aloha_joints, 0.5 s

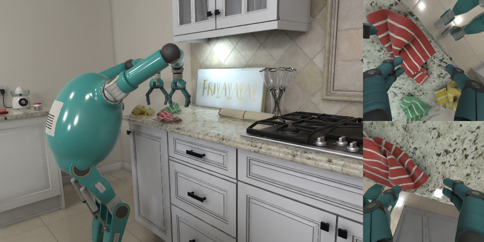R joints 148 82 -115 116 -64 80 -62, 432 -246 1016, 0 -2 -100, 44 -90 2, 86, tips 0 -55 146, 12 48 147, -12 48 147. L joints 130 31 -76 96 -70 89 -131, 386 -84 1020, 0 -1 -100, -71 70 -1, 87, tips 0 55 146, 12 -49 147, -12 -48 147. Torso joints 421. Base. Camera -571 -1621 1242, 58 79 -19, 80 -60 -3
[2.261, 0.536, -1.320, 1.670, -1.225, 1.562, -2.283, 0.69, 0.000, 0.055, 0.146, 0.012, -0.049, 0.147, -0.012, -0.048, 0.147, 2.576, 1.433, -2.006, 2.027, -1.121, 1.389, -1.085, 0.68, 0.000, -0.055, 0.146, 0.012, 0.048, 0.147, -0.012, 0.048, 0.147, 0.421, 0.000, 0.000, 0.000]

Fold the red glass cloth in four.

[2.239, 0.530, -1.335, 1.694, -1.250, 1.537, -2.266, 0.42, 0.000, 0.040, 0.146, 0.012, -0.029, 0.147, -0.012, -0.030, 0.147, 2.548, 1.436, -2.012, 2.055, -1.149, 1.355, -1.066, 0.41, 0.000, -0.040, 0.146, 0.012, 0.029, 0.147, -0.012, 0.028, 0.147, 0.421, 0.000, 0.000, 0.000]
